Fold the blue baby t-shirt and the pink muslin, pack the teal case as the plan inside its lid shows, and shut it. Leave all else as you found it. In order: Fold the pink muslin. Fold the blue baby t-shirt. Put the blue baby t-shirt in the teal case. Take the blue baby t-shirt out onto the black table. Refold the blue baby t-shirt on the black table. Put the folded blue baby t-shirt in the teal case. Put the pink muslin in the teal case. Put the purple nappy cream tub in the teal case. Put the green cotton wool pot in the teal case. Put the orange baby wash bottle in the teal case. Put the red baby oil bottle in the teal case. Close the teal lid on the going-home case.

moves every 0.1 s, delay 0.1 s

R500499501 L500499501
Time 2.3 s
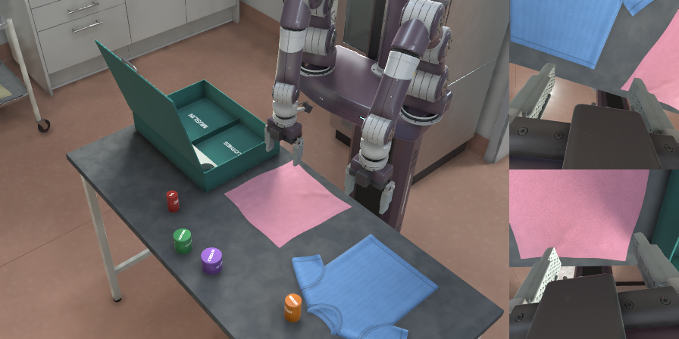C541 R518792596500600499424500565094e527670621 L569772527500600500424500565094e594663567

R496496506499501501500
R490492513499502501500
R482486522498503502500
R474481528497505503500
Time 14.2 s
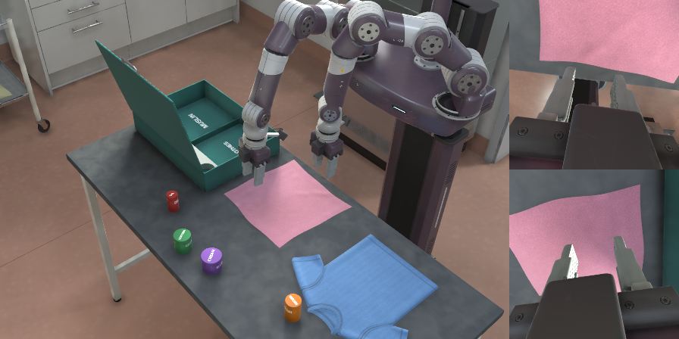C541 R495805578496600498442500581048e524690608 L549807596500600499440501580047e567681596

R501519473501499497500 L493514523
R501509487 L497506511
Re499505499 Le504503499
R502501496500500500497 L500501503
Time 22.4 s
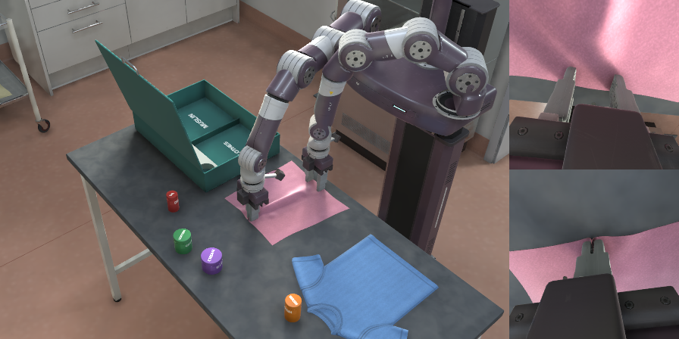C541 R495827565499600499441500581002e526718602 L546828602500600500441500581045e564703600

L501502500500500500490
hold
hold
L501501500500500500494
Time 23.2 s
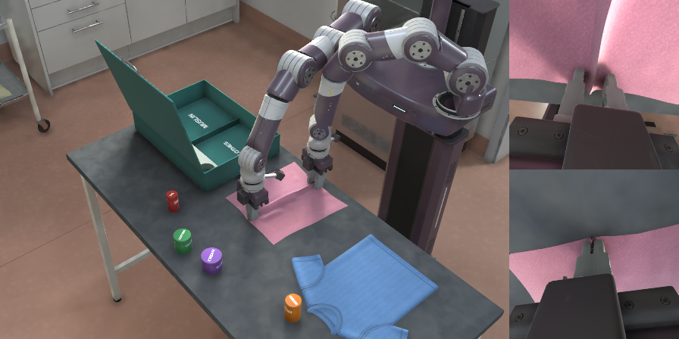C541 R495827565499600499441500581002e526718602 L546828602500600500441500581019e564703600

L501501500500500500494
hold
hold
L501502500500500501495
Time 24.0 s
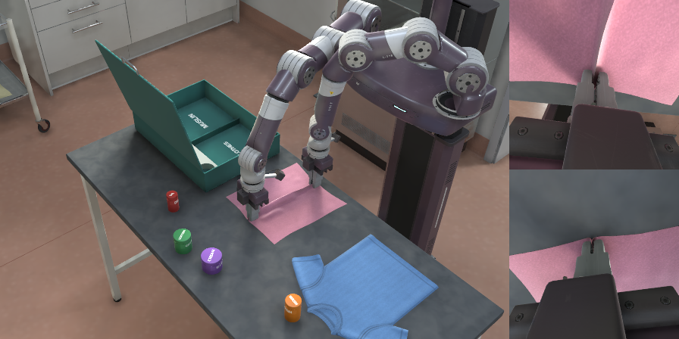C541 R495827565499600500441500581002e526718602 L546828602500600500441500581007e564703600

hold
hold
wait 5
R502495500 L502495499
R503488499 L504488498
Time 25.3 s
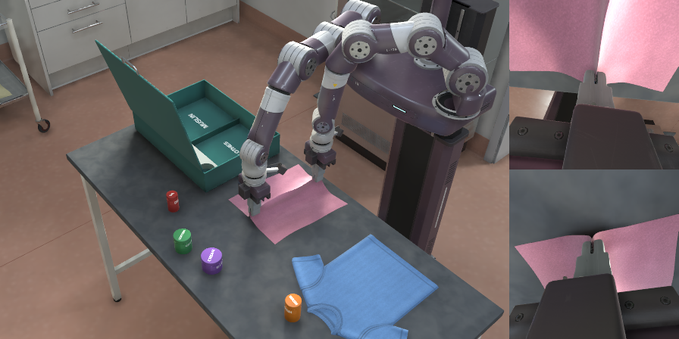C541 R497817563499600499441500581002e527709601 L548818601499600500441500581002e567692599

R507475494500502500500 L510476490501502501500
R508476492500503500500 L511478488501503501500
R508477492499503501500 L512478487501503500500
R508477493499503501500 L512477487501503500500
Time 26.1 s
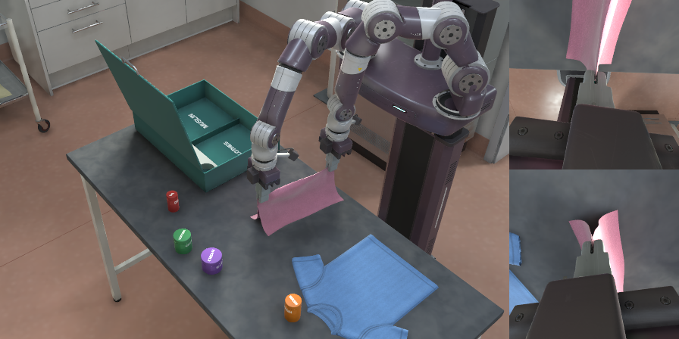C541 R503798557497600498447501585002e533692600 L556799591496600504447495585002e578674589

R509477493499503501500 L512478487501503500500
R508478493499503501500 L511479488501503500500
R506482494 L509483491
R504487496500502500500 L507488494500501500500
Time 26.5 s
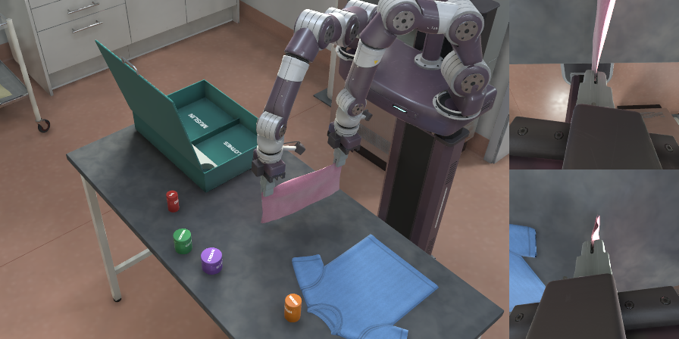C541 R506789554496600497450500587002e536686600 L561790586495600506450493587002e586666585

R502493499 L504494497500501500500
hold
hold
hold
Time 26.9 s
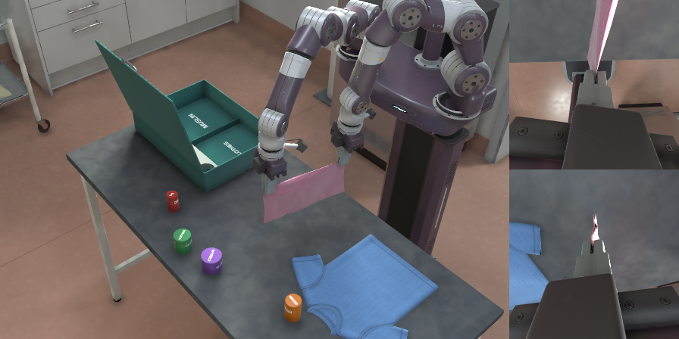C541 R506788554496600497451501587002e537685600 L561789585496600506451493587002e587665585

hold
hold
hold
R501499501
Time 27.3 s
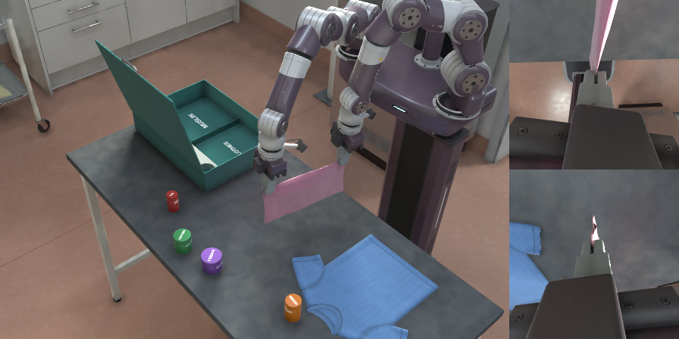C541 R506788554496600497451501587002e537685600 L561789585496600506451493587002e587665585

hold
hold
hold
hold
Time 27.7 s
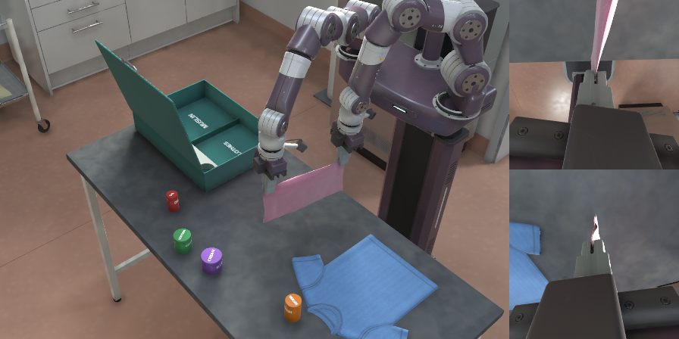C541 R506788554496600497451501587002e537685600 L561789585496600506451493587002e587665585

hold
hold
hold
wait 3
R499503503499500499500 L499504503499500500500
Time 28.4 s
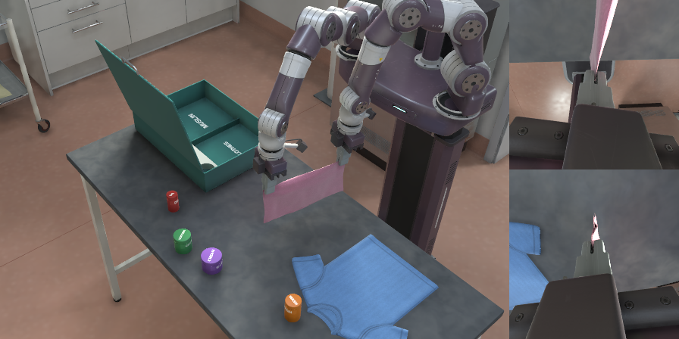C541 R506788554496600497451501587002e537685600 L561789585496600506451493587002e587665585

R498508505499499497500 L496508506498499499500
R496513507499499496500 L494513509497499498500
R494516509498499495500 L492516511496499497500
R492517510497498495500 L491517512496499497500
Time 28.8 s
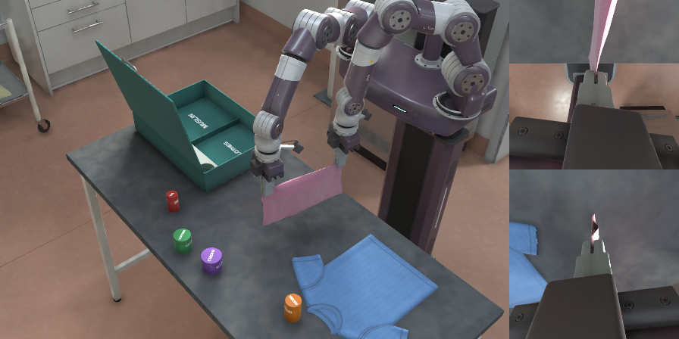C541 R505793556501600495450505587002e533689601 L559794588499600502450498586002e580669588

R492516511496498495500 L490516513497499498500
R493515511496499496500 L491515513497498499500
R493515512496499497500 L491514514497498498500
R492514511495498497500 L490513515497499498500
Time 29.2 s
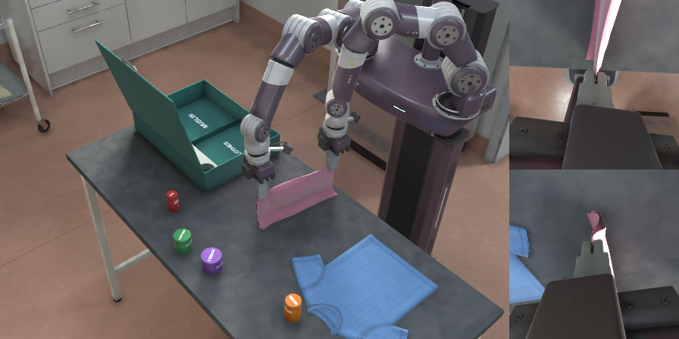C541 R501800561508599490449512585002e527693604 L554801593503600497448504585002e574676594

R492513511495498497500 L490513515497499498500
R492514512495499497500 L490514514497498499500
R492514512495499497500 L489514514498498499500
R492513511495499497500 L490514515498499498500
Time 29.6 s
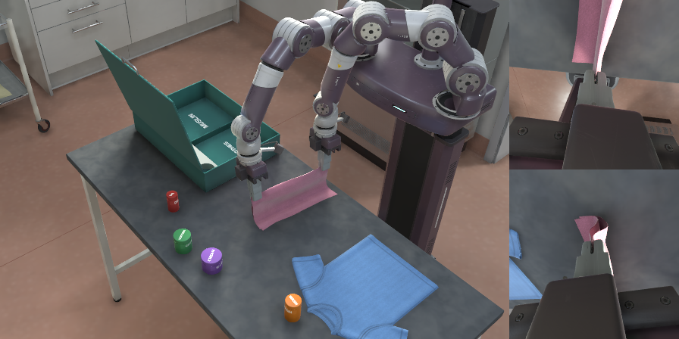C541 R497806565513598483447521582002e521698608 L550807599506600493446509584002e571684600

R492513511495498497500 L490514514497499498500
R492514511495498497500 L490514514497498499500
R492514511496499497500 L490513514498498499500
R492514511496499497500 L490514514498499499500
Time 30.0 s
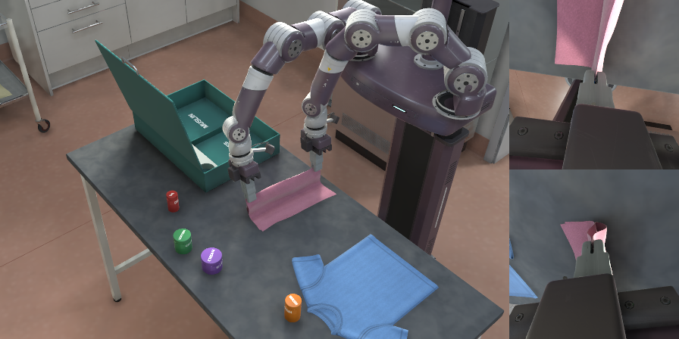C541 R493813570518596477447529580002e516704612 L545814605509599489444515582002e568692606

R492514512497499498500 L490514514499499499500
R491514512497499498500 L490514514
R491514512497500499500 L490514514
R491515513497500499500 L490515514499500500500
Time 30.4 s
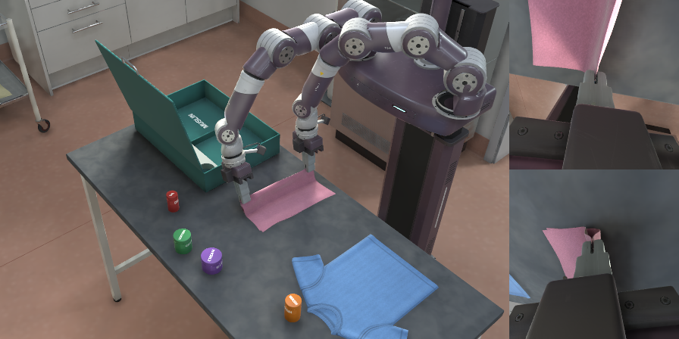C541 R488819575522594473447534577002e511711617 L540820611511599487444517581002e565701610

R492514513498499499500 L490514514499499501500
R493511510498499499500 L493511511
R496507506 L495507507
R499503503 L499504504
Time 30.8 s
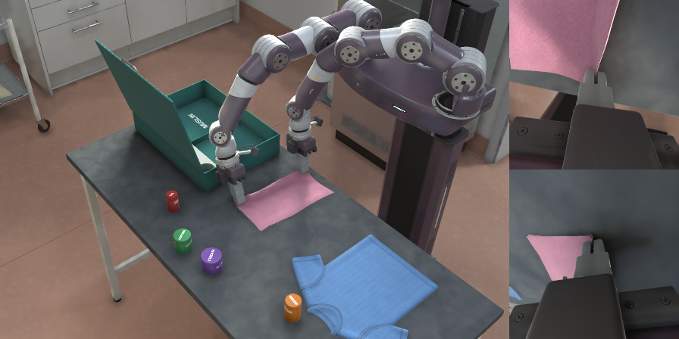C541 R485824579524593471446537576002e509718621 L536825616511598486443517580002e565708613

hold
R501499500 L501499500500500500500
hold
hold
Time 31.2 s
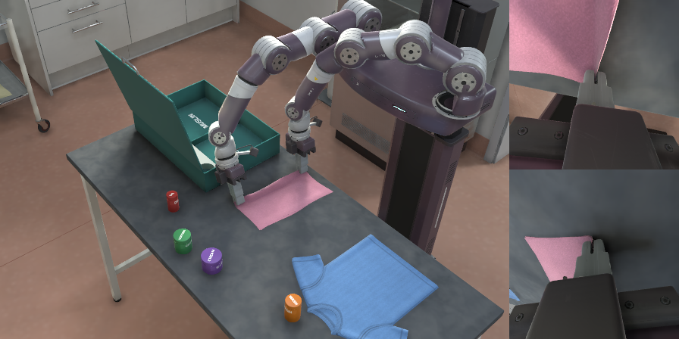C541 R485825580523593471446537576002e509718621 L536826616511598486443517580002e565709614

hold
hold
hold
R502498499
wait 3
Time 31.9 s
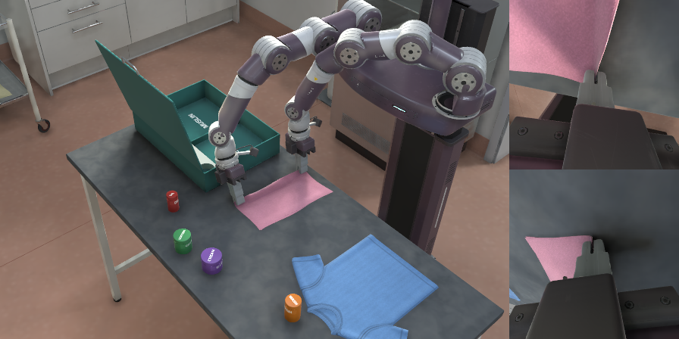C541 R485825579523593471446537576002e509718621 L536826616511598486443517580002e565709614

R500498501500500500520 L500497501500500500520
R499496502 L499496502
hold
Le503503498
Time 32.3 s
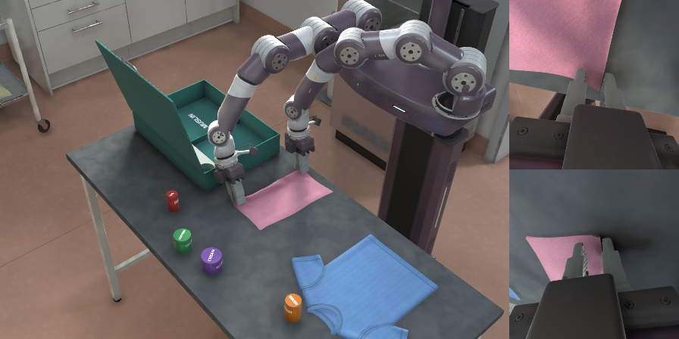C541 R484824580524593471446537576022e509718621 L535825617511598486443517580022e565708614

R502498500500500500512 L502498500500500500512
R501492501 L501492501
R500486502 L500486502
R500488502 L500489502
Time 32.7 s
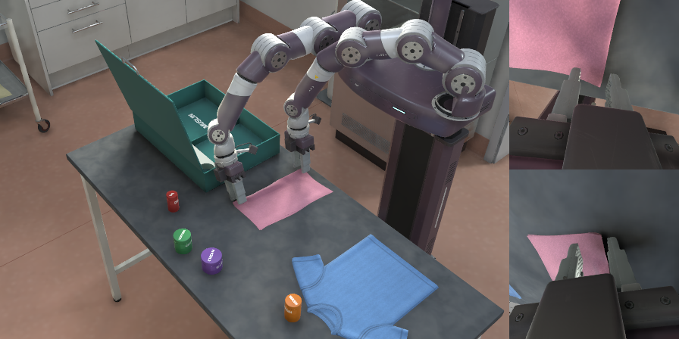C541 R484821580523593471446537576034e508715621 L535822617511598486443517580034e566707614

hold
R501498500500500500506e499501500 L501498500500500500506e507506497
R500491500 L501491500
R500480501 L501481500
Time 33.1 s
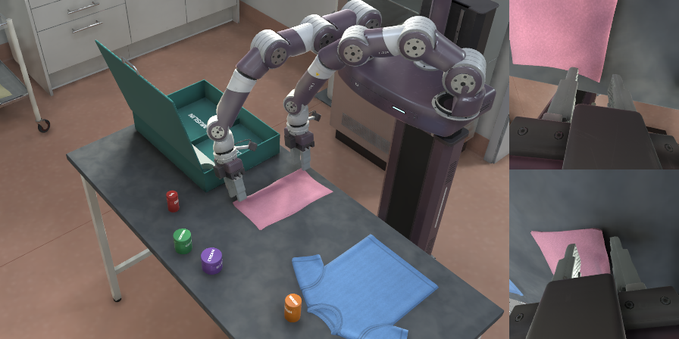C541 R483818580523593471447537576040e508713621 L535819617511598486443517580040e568706613

R501482502 L501483501
L501492501
hold
hold
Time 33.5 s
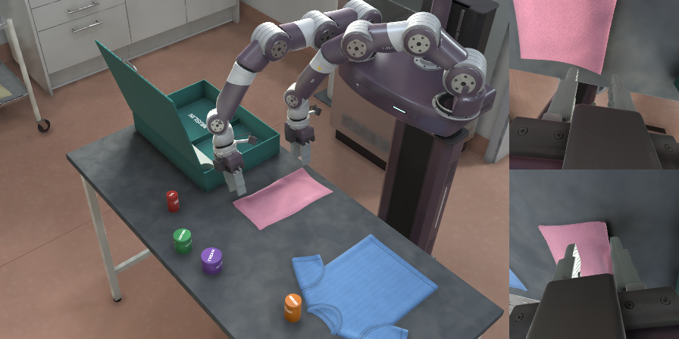C541 R484815581523593471447537576040e508709622 L535816618511598486443517580040e569703613

hold
hold
R504497501500496502500 L504497494501504500500
R507495502500492503503 L505496487502508501503
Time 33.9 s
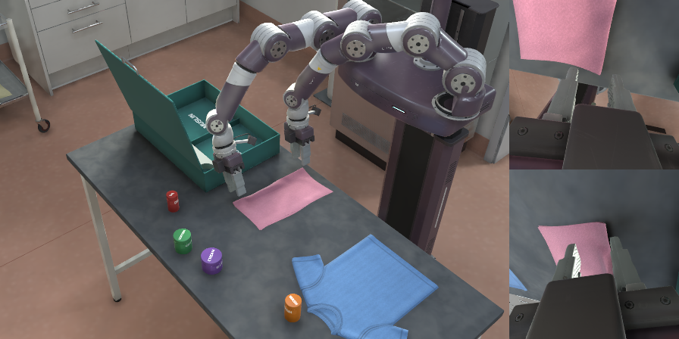C541 R484815581523593471445537575040e508708622 L535815617511599487445517582040e569702612

R510494503501488505500 L507495480503512501500
R511494504501485506500 L509494476504515501503
R511493504501483507500 L510494474504517502500
R511493505501483507503 L510494473503517502500
